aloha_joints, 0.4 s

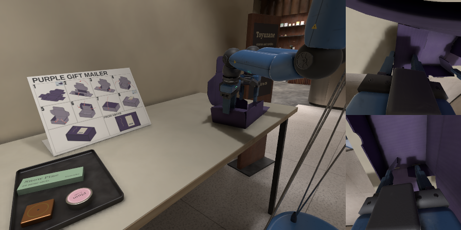R joints -6 3 94 0 -97 -90, 447 -174 86, 1 0 -100, 99 10 1, 62. L joints -22 0 96 7 -86 28, 431 44 84, 12 -18 -98, 8 -98 19, 47. Torso joints 781. Base. Camera -5 816 335, 68 -66 -31, -70 -71 -3
[-0.382, 0.001, 1.677, 0.125, -1.504, 0.481, 0.50, -0.110, 0.047, 1.644, -0.003, -1.687, -1.564, 0.66, 0.781, 0.000, 0.000, 0.000]

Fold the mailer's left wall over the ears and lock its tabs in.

[-0.371, 0.001, 1.676, 0.144, -1.505, 0.472, 0.49, -0.110, 0.044, 1.651, -0.006, -1.683, -1.564, 0.66, 0.780, 0.001, -0.001, -0.002]
